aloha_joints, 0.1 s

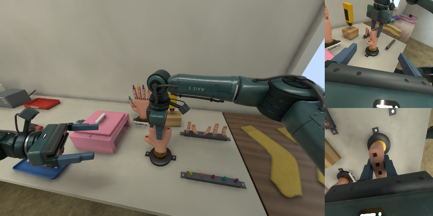R joints 100 12 -94 84 -80 89 171, 468 4 142, 0 0 -100, -99 17 0, 28. L joints 86 93 -97 124 -15 39 -90, 381 209 199, 31 -93 -22, -95 -31 0, 110. Torso joints 266. Base. Camera 119 -1 475, 85 -1 -53, -1 -100 0
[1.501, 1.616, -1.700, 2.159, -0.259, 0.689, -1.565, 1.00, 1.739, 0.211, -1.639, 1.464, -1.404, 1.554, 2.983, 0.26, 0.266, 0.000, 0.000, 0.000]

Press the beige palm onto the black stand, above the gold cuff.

[1.501, 1.616, -1.700, 2.159, -0.259, 0.689, -1.565, 1.00, 1.720, 0.212, -1.652, 1.470, -1.420, 1.534, 2.987, 0.00, 0.266, 0.000, 0.000, 0.000]
